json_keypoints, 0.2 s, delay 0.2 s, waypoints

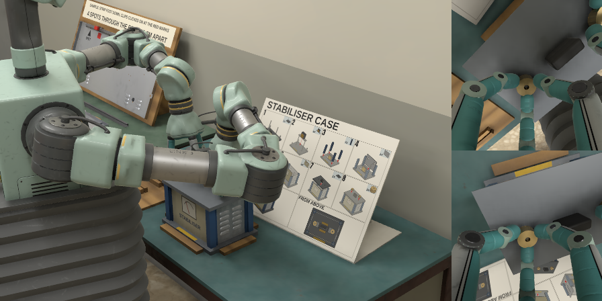R 426 9 143, -6 20 -98, 45 88 15, 20, tips 0 -18 145, 16 10 146, -15 10 146. L 388 126 145, 7 -19 -98, 10 -97 20, 20, tips 0 18 146, 16 -10 146, -15 -8 145. Base. Camera -61 -1397 909, 30 86 -41, 94 -35 -3
{"right": {"points": [433.3, -14.8, 260.0, 416.6, -8.6, 139.6, 434.9, 26.8, 145.7], "thumb": [0.0, -17.6, 145.5], "index": [16.3, 9.7, 146.0], "middle": [-15.1, 9.5, 146.0]}, "left": {"points": [379.6, 148.7, 262.8, 389.6, 106.3, 149.2, 385.5, 145.1, 141.4], "thumb": [0.0, 17.9, 146.4], "index": [15.9, -9.7, 146.1], "middle": [-15.1, -8.0, 145.3]}, "base": [0.0, 0.0, 0.000]}

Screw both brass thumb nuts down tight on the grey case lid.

{"right": {"points": [432.4, -13.7, 259.8, 417.7, -1.1, 140.7, 431.0, 21.5, 144.4], "thumb": [0.0, -10.0, 142.8], "index": [7.1, 5.7, 141.6], "middle": [-5.5, 0.9, 140.7]}, "left": {"points": [380.0, 149.2, 262.2, 378.3, 118.7, 145.4, 399.1, 133.4, 144.1], "thumb": [0.0, 9.1, 142.1], "index": [8.0, -2.9, 141.7], "middle": [-5.0, -3.3, 141.1]}}
